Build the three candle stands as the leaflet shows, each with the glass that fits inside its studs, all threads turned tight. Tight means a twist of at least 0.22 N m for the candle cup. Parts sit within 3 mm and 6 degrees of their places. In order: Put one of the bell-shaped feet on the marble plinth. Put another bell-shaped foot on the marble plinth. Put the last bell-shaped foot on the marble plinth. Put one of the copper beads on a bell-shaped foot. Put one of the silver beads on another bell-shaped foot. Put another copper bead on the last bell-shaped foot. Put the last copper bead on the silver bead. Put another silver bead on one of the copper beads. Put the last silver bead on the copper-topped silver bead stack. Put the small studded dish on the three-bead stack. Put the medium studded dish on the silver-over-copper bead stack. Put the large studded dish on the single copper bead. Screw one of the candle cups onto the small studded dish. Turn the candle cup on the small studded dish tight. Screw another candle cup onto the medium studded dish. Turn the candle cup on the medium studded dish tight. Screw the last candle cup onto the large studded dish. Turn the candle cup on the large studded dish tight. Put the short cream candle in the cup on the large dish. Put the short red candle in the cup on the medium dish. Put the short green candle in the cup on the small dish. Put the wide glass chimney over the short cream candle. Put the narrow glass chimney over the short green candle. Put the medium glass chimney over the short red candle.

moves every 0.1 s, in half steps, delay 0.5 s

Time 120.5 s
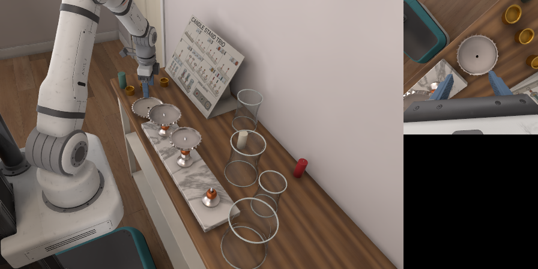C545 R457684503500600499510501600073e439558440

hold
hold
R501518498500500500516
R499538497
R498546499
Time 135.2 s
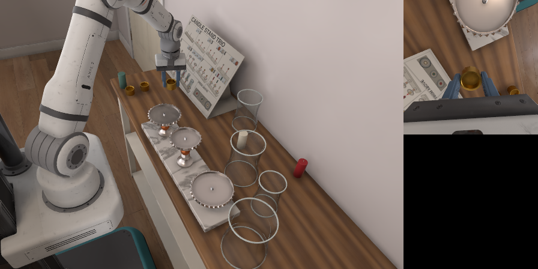C545 R481674500500600501402500479042e449557434

R525476399500466500500
R525478399498466499500
R524480396498468499500
R524484394498470499500
R525494397498474499500
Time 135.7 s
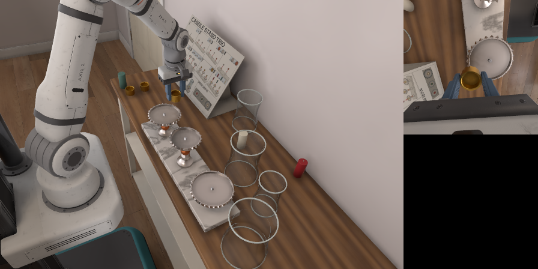C545 R487668474500600500415500447042e447547417

R525508403498478499500
R518524430498484499500
R510534459498490499500
R505524485498494499500
R501508496
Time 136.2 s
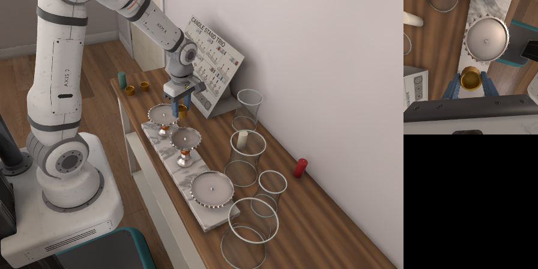C545 R493663446500600501435501424042e443540399

hold
hold
R502506501
R504512501500502500500
R502512501500516500500
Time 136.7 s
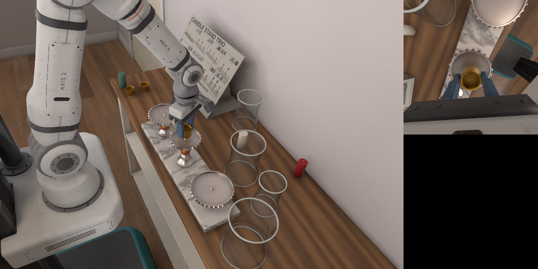C545 R498668430500600500446500416042e445540395

R502508501500528500500
R500504500500534500500
R500504500500536500500
R500504500500536500500
R500506500500532500500
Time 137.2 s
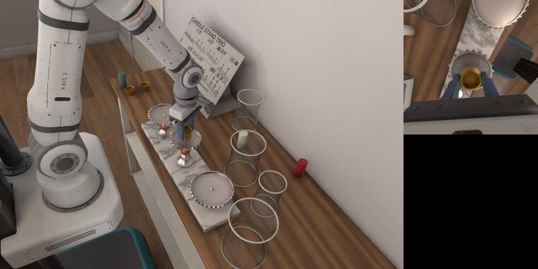C545 R498670430500600500446500416042e447541396

R500504500500520500500
hold
hold
R502500501502516501500
R502502501500534500500
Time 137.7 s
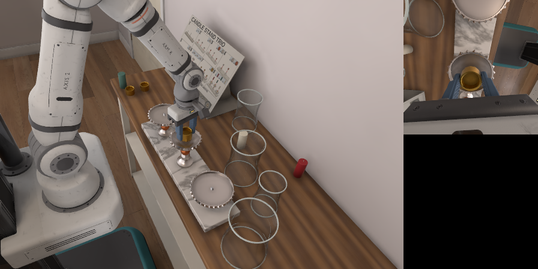C545 R498671430500600500423500436042e448541397

R502504501500554500500
R502504501500570500500
R502504501500590500500
R502504501500604500500
R502504501500610500500
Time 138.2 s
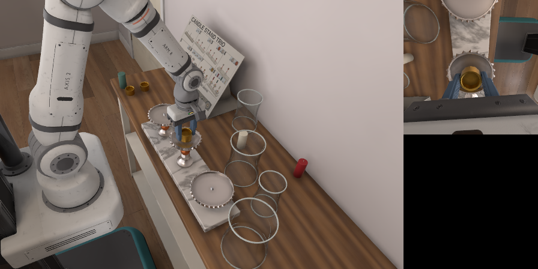C545 R498672430500600500415500447042e449541397

R502504501500612500500
R502502501500614500500
R502502501500614500500
R502502501500612500500
R502502501500612500500
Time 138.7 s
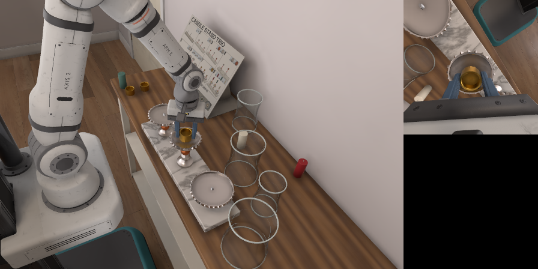C545 R498672430500600500401500515042e449541397

R502502501500612500500
R502502501500614500500
R502502501500614500500
R502502501500612500500
R502502501500612500500
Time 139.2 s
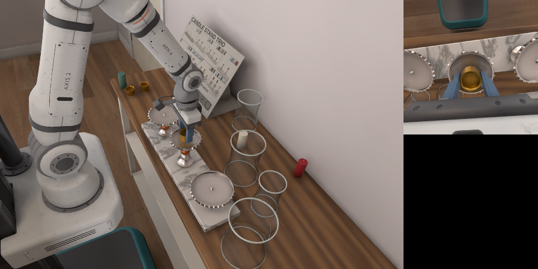C545 R498672430500600500463500593042e449541397

R502502501500612500500
R502502501500614500500
R502502501500614500500
R502502501500612500500
R502502501500610500500
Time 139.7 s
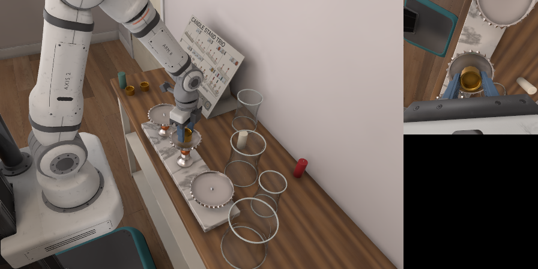C545 R498672430500600500562500579042e449541397

R502502501500598500500
R502502501500580500500
R502502501500546500500
R502502501500518500500
hold
